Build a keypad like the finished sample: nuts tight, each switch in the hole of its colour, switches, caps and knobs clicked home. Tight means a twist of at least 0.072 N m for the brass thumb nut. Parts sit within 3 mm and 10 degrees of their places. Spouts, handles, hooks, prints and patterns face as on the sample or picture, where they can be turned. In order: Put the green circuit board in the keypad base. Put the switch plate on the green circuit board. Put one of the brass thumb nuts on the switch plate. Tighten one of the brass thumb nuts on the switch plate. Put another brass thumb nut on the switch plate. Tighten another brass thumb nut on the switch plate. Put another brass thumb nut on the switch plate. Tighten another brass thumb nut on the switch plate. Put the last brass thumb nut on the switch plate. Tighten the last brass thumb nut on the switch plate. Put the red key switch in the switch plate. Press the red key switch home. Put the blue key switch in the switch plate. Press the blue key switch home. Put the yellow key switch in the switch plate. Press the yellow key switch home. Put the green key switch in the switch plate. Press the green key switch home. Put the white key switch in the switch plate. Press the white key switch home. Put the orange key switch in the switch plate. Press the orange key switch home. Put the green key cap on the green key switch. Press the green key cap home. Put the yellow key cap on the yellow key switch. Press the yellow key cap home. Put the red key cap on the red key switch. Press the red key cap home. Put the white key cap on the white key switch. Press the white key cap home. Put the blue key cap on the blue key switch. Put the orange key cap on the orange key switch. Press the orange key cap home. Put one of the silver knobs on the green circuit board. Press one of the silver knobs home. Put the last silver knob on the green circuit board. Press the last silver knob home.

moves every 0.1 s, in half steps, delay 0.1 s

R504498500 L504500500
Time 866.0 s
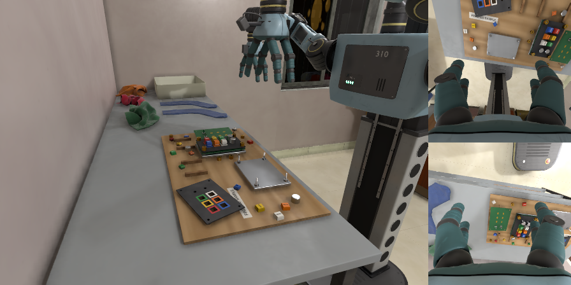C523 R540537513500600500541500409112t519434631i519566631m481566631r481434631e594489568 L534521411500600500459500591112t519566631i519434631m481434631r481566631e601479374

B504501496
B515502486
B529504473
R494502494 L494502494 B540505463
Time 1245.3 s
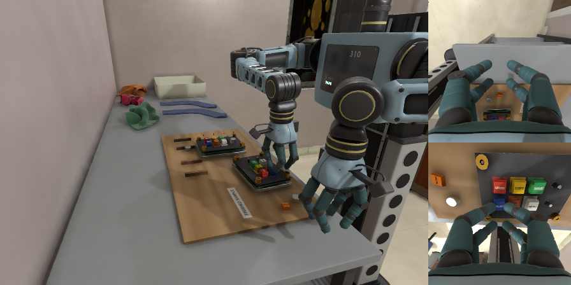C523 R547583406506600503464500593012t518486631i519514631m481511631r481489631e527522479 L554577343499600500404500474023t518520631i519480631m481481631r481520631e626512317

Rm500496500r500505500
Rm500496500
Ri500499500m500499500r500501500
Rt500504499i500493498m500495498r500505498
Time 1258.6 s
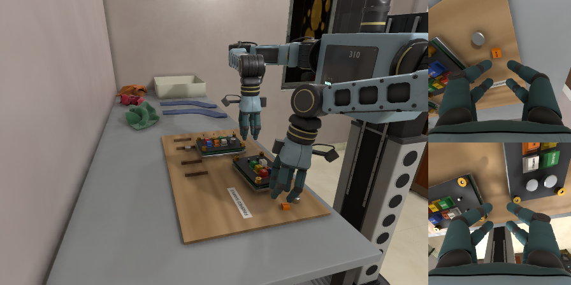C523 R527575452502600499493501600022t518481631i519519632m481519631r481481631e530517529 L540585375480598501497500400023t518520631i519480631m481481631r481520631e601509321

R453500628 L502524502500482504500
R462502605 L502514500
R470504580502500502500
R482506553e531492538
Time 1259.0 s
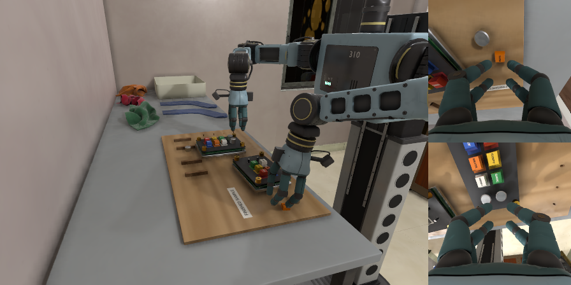C523 R520575471501600499493501600022t518481631i519519632m481519631r481481631e541517545 L540588375479598499505500400023t518520631i519480631m481481631r481520631e600511322

R490508529
hold
hold
hold
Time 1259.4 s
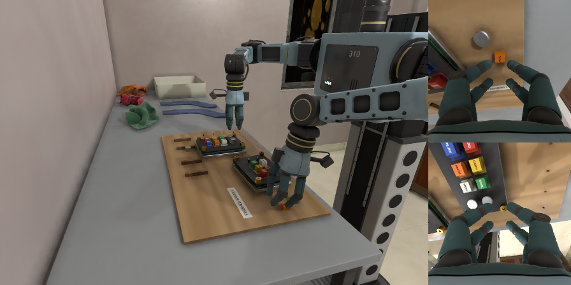C523 R519577475500600500493500600022t518481631i519519632m481519631r481481631e543516547 L540589375479598499505500400023t518520631i519480631m481481631r481520631e600510322

hold
hold
R502500500
hold
R504500498
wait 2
R502500500
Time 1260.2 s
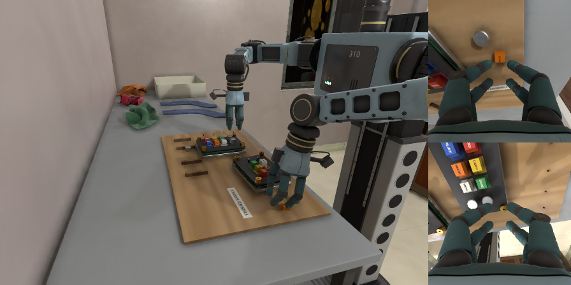C523 R519577474500600500493500600022t518481631i519519632m481519631r481481631e542516547 L540589375479598499505500400023t518520631i519480631m481481631r481520631e600510322

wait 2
L504504500500496500500
L504510500500494502500
L504514500
L504514500
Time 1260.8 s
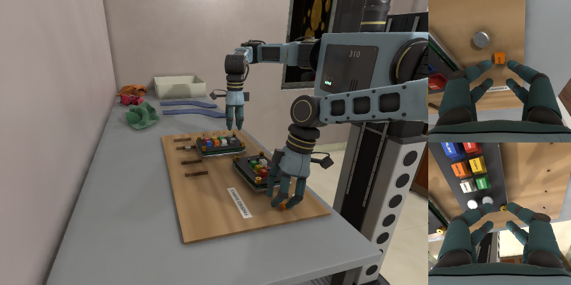C523 R519577474500600500493500600022t518481631i519519632m481519631r481481631e542516547 L540590375478598499507500400023t518520631i519480631m481481631r481520631e600511322

L502512500
L502510500
hold
hold
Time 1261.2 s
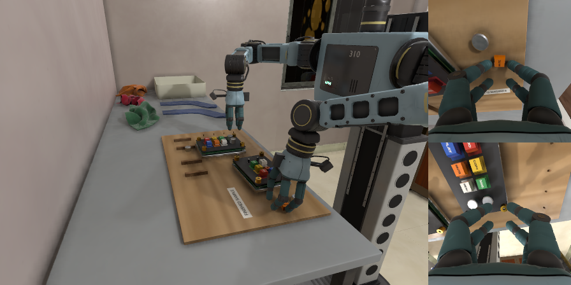C523 R519577474500600500493500600022t518481631i519519632m481519631r481481631e542516547 L540592375478598499507500400023t518520631i519480631m481481631r481520631e600512322

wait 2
Lt500494500i500506500m500505500r500495500
hold
Lt500494500i500506500m500505500r500495500
Lt500494500i500506500m500505500r500495500
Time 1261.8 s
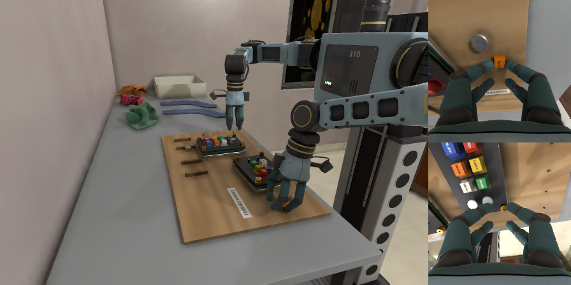C523 R519577474500600500493500600022t518481631i519519632m481519631r481481631e542516547 L540592375478598499507500400014t518515632i519484631m481485631r481516631e600512322

Lt500499500i500501500m500505500r500495500
Lm500505500r500495500
Lt500500499i500501499m500505500r500495500
Lm500505500r500495500
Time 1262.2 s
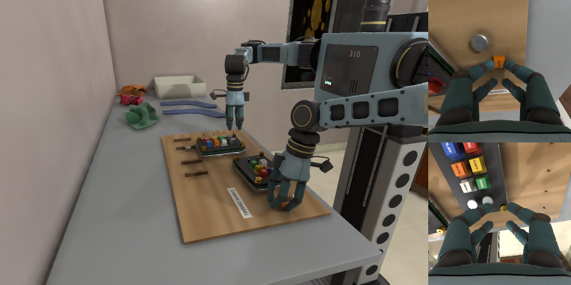C523 R519577474500600500493500600022t518481631i519519632m481519631r481481631e542516547 L540592375478598499507500400014t518514632i519484632m481490631r481511631e600512322

Lm500505500r500495500
Lt500496498i500506498m500503498r500497498
Lt500494498i500508497m500505497r500496497
hold
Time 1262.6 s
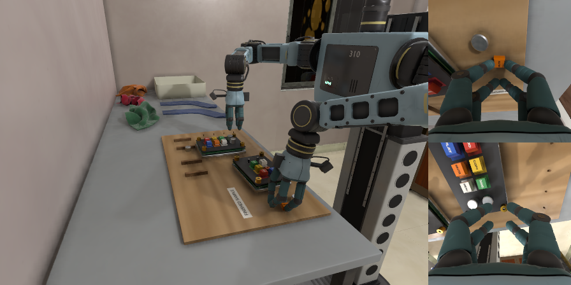C523 R519577474500600500493500600022t518481631i519519632m481519631r481481631e542516547 L540592375478598499507500400012t518514631i519485632m481493631r481507631e600512322

Lr500496498
hold
hold
L502488504500512500500
L502478506500530500500
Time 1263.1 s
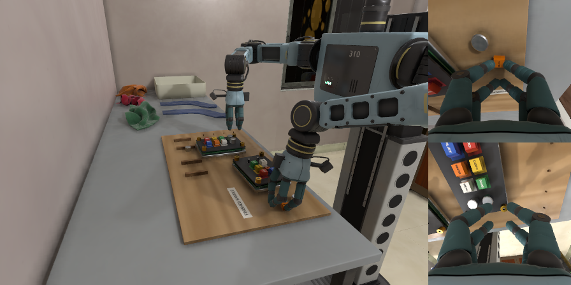C523 R519577474500600500493500600022t518481631i519519632m481519631r481481631e542516547 L540592375478598499507500400011t518513631i519485631m481494630r481507630e600512322

L503468512500560500500
L503464516500586500500e518482495
L504460524500610500500
L506458530500626500500
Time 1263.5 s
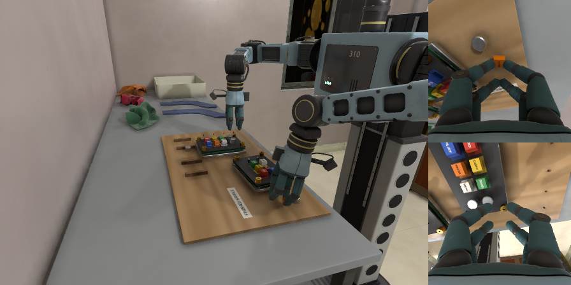C523 R519577474500600500493500600022t518481631i519519632m481519631r481481631e542516547 L541587377479598506472500404011t518513631i519485631m481494630r481507630e603509321

L509460537500636500500
L509462541500638500500
L511470545500640500500e463488515
L511474545502640500500e451486522
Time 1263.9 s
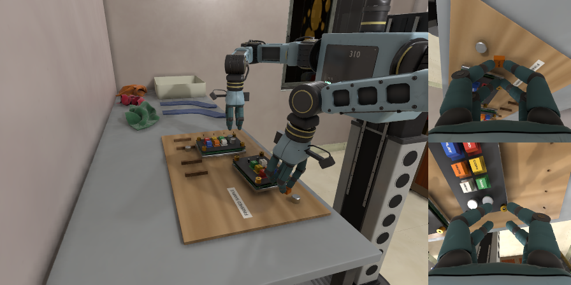C523 R519577474500600500493500600022t518481631i519519632m481519631r481481631e542516547 L542581383490598518414500449011t518513631i519485631m481494630r481507630e600508322

L513480547502640500500
L513484545502640500500
L513490543502640500500
L511492539502638500500
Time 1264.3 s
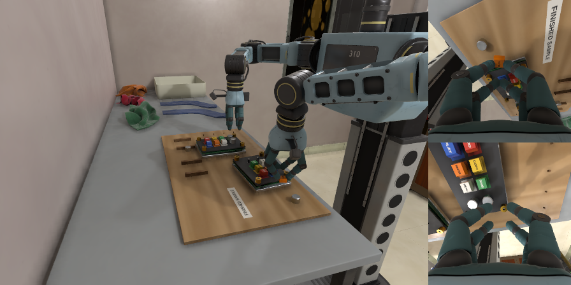C523 R519577474500600500493500600022t518481631i519519632m481519631r481481631e542516547 L544577391506598520404501527011t518513631i519485631m481494630r481507630e591506326

L509496537502638500500e433500543
L507496536502638500500e435494547
L504500532502638502500
L502500530502638502500
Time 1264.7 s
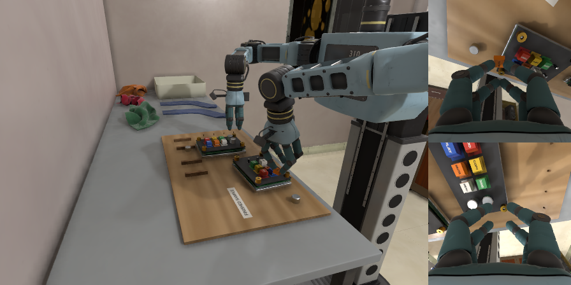C523 R519577474500600500493500600022t518481631i519519632m481519631r481481631e542516547 L546577397520597510451501587011t518513631i519485631m481494630r481507630e580506334

L498500530500638500500
L494500531500638500500
L490502531500640500500e452498554
L488504529500636500500e458494553
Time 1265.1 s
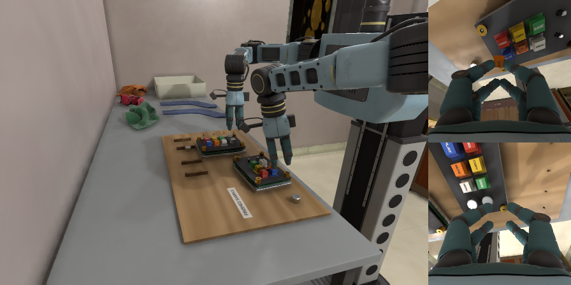C523 R519577474500600500493500600022t518481631i519519632m481519631r481481631e542516547 L545577402521597493528500596011t518513631i519485631m481494630r481507630e572506343

L488506529500626500500
L488508525502610500500
L489510519502586500500
L493512513502564500500
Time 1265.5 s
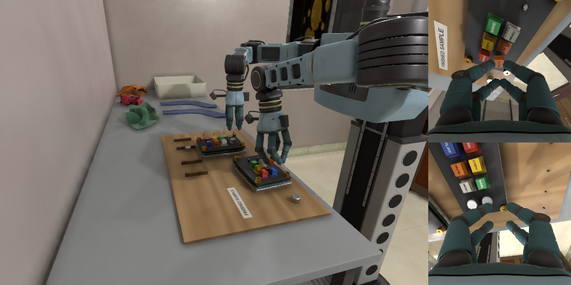C523 R519577474500600500493500600022t518481631i519519632m481519631r481481631e542516547 L542578406512597481584500555011t518513631i519485631m481494630r481507630e567506349

L496512506500538500500
L500512502
L500510500500506502500
L502510500
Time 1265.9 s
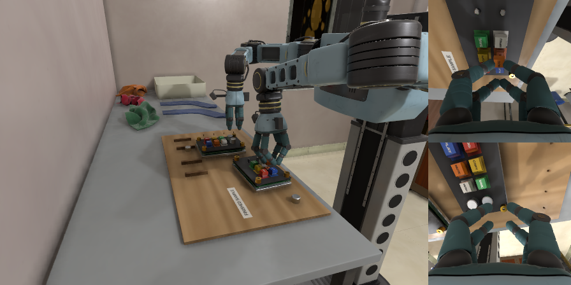C523 R519577474500600500493500600022t518481631i519519632m481519631r481481631e542516547 L541580407508597479594499535011t518513631i519485631m481494630r481507630e566507351

hold
L502504500
hold
hold
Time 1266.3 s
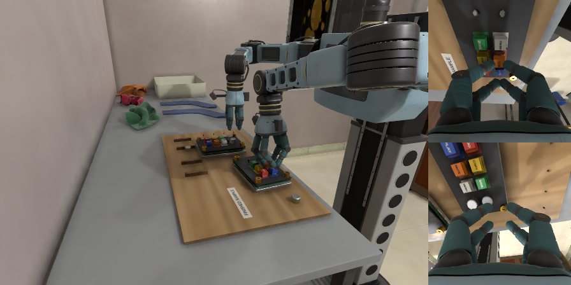C523 R519577474500600500493500600022t518481631i519519632m481519631r481481631e542516547 L541581407508598479594500534011t518513631i519485631m481494630r481507630e566507351

hold
hold
hold
L504500496
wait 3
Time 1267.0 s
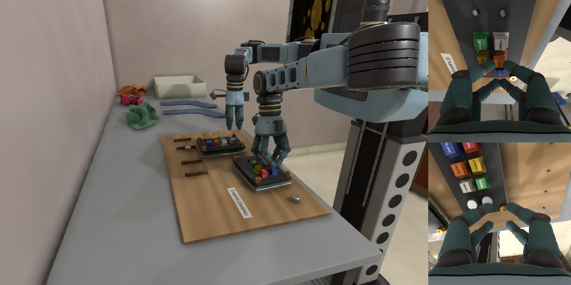C523 R519577474500600500493500600022t518481631i519519632m481519631r481481631e542516547 L541582407508598479594500535011t518513631i519485631m481494630r481507630e566507350

hold
L504500500
L504502502500502500500
L504504502
L504506502
L504506500
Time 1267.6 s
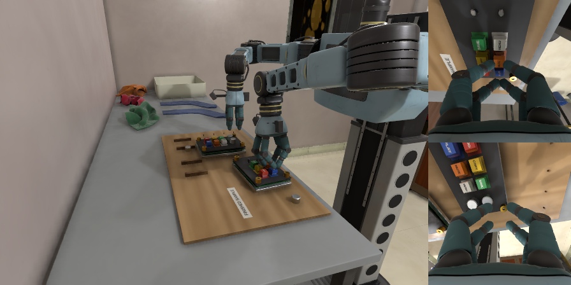C523 R519577474500600500493500600022t518481631i519519632m481519631r481481631e542516547 L542582407507598479594500534011t518513631i519485631m481494630r481507630e566508351

L504506500
hold
hold
L502500498
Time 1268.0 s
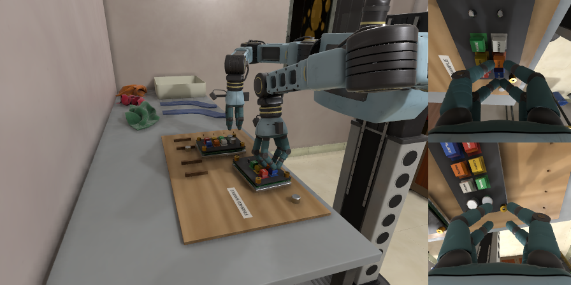C523 R519577474500600500493500600022t518481631i519519632m481519631r481481631e542516547 L542583407507598479594500534011t518513631i519485631m481494630r481507630e565508351

hold
hold
Lt500498499i500504499m500502499r500498499
Lt500499500i500499500m500499500r500499500
Lt500502500i500498500m500498500r500502500
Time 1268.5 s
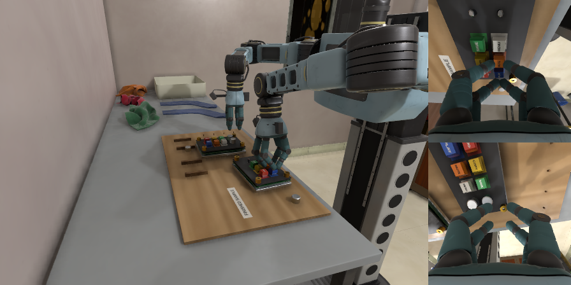C523 R519577474500600500493500600022t518481631i519519632m481519631r481481631e542516547 L542583407507598479594500534012t518513631i519485631m481494630r481507630e566508351

Lt500504500i500495500m500496500r500505500
Lt500506500i500493500m500490500r500509500
Lt500505500i500492500r500509500
Lt500502500i500492501m500492501r500507501
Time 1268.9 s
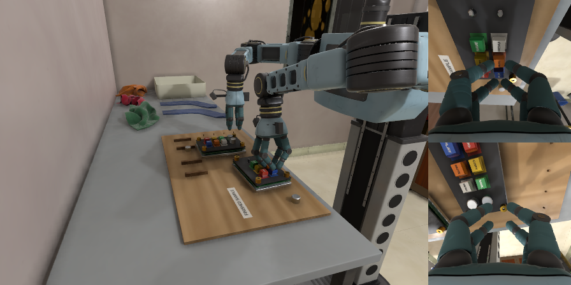C523 R519577474500600500493500600022t518481631i519519632m481519631r481481631e542516547 L542583407508598479594500534018t518518631i519484630m481487631r481513630e566508351

Li500491501
Lt500499500i500491502
L502498500i500490502m500499500
Li500489502
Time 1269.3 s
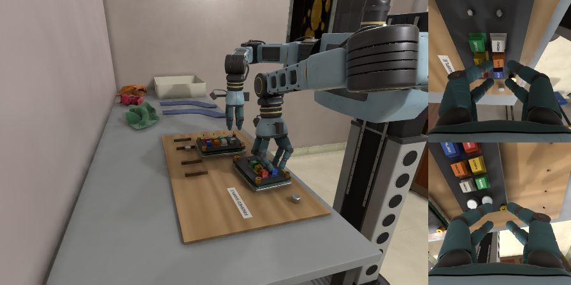C523 R519577474500600500493500600022t518481631i519519632m481519631r481481631e542516547 L542583407508598479594500534020t518519631i519483630m481482631r481518631e566508351

L502496500i500489502
L502494498i500489502
L502490498i500489502
hold
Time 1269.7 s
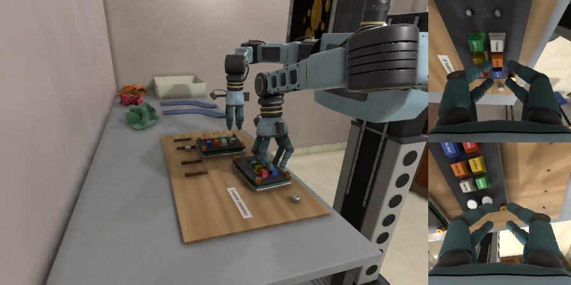C523 R519577474500600500493500600022t518481631i519519632m481519631r481481631e542516547 L543582408508598479594500533022t518519631i519480630m481482631r481518631e566508350

L500494498i500490502
hold
hold
Li500493501
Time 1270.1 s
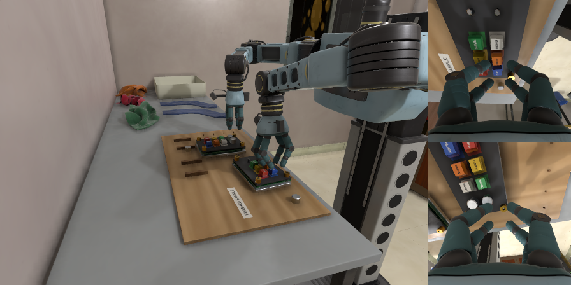C523 R519577474500600500493500600022t518481631i519519632m481519631r481481631e542516547 L543581408508598479594500534025t518519631i519477631m481482631r481518631e566507350

hold
L500498500i500494501
L506492502
L514486503
L522490504i500496501
L527498506i500504500
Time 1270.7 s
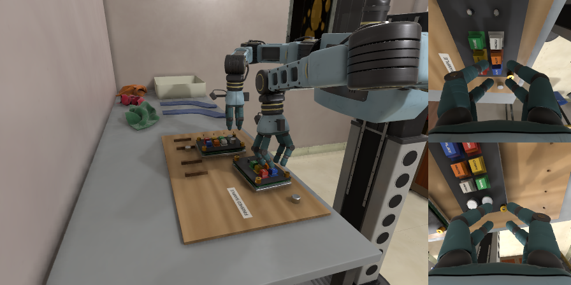C523 R519577474500600500493500600022t518481631i519519632m481519631r481481631e542516547 L544580408507598479594500534030t518519631i519473632m481482631r481518631e566507350

L520508505i500508499
L512516503i500508499
L506518502
L504522500i500504500
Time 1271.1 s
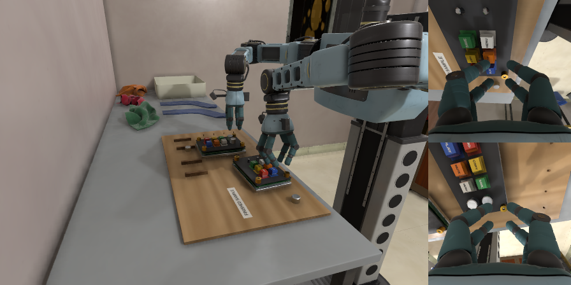C523 R519577474500600500493500600022t518481631i519519632m481519631r481481631e542516547 L546581409507598479594500534024t518519631i519478631m481482631r481518631e566507350

L504522498i500504500
L504524498
Li500504501
Li500504502
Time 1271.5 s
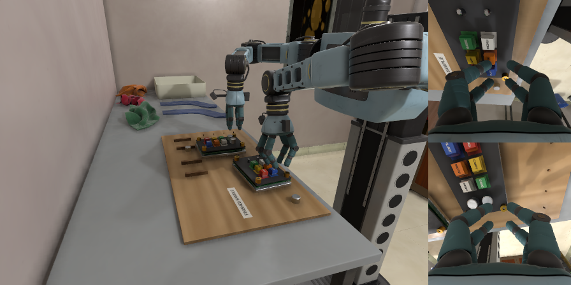C523 R519577474500600500493500600022t518481631i519519632m481519631r481481631e542516547 L546582409505598480594502534022t518519631i519480629m481482631r481518631e566507350

hold
L508520499i500504503
hold
Li500504503
R494498494500506500500t500488500i500511500m500511500r500489500 L508512499t500504500i500499504m500496500r500504500
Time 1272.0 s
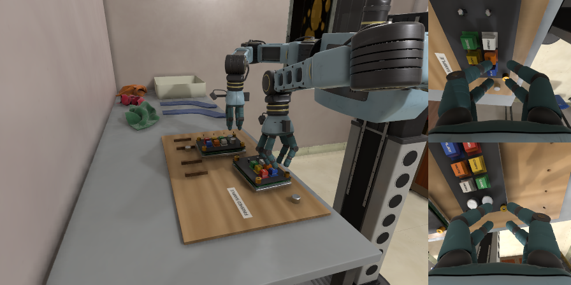C523 R519577474500600500493500600022t518481631i519519632m481519631r481481631e542516547 L546582409504598480594503534022t518519631i519481630m481482631r481518631e566507350

R479498486500516500500t500477500i500523500m500523500r500477500 L508500499
R458498471500530498500t500473500i500527500m500527500r500473500 L506486496499496492500t500503500i500499503
R435498457500548498500i500520499 L505478488502484494500i500499502
R414498444500564498500 L504470470504466498500
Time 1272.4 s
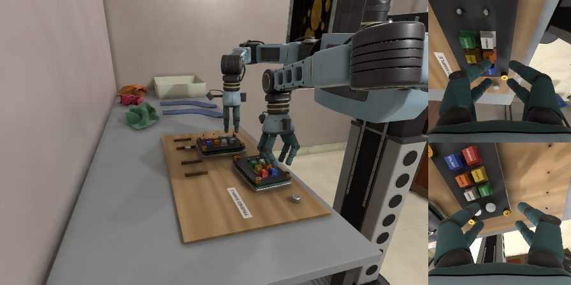C523 R513577471501600500507500600073t518454632i519544632m481544632r481456632e539517543 L546580408507598480593501537027t518522631i519479633m481478631r481522631e567507349

R397496437500578498500i500505499m500505499 L506468447506446502500i500499499e542484447
R385498434498586498500 L509474425508428505500i500499498e563486427
R379500437498592498500 L509482407509412507500
R379506441496592498500 L510488395509404509500
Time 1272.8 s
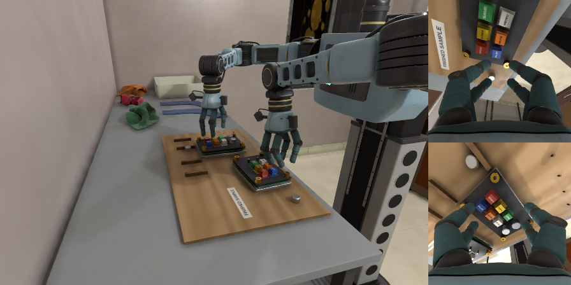C523 R495577461504600498551499586080t518452631i519548631m481548631r481452631e530517529 L547576398510599488574500568028t518522631i519478632m481478631r481522631e576505338

R384512448496592500500 L512494391509400511500i500500499
R397524459496586500500 L512498391507400512500
R414536472498576502500 L512500393503400514500
R439542486498562502500 L513500399501406512500
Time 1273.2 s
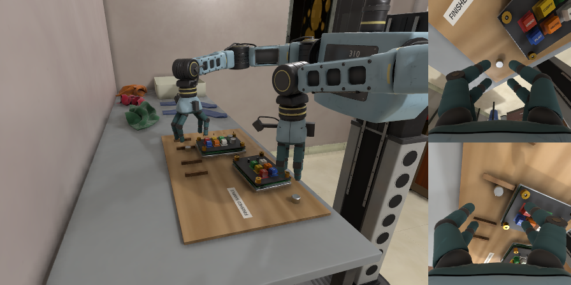C523 R477580453504600495586499551080t518452631i519548631m481549631r481452631e525520514 L548575380507600499524499597028t518522631i519478631m481478631r481522631e594507324

R460542497498548502500 L512500411499414512500
R480534503498532502500 L509500427499430510500
R490524505 L508502445497446508500
L505506464498464504500
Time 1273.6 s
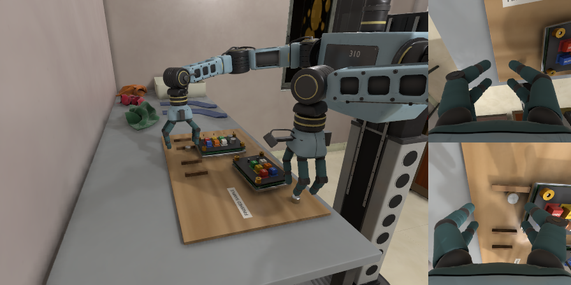C523 R471586453502600493595500531080t518452631i519548631m481549631r481452631e525522510 L549575367501600501481499598028t518522631i519478631m481478631r481522631e608509319

R500506502 L503508480
L501508492
hold
hold
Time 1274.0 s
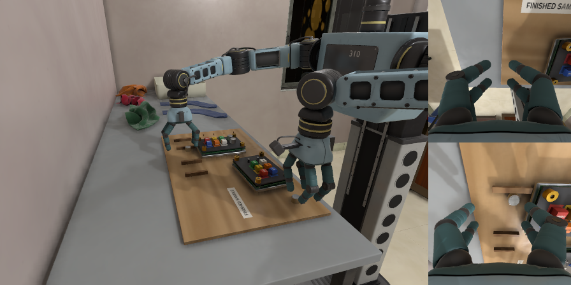C523 R471587453502600493595500530080t518452631i519548631m481549631r481452631e525523510 L549576364501600501472500596028t518522631i519478631m481478631r481522631e610510319

hold
hold
hold
L500498504
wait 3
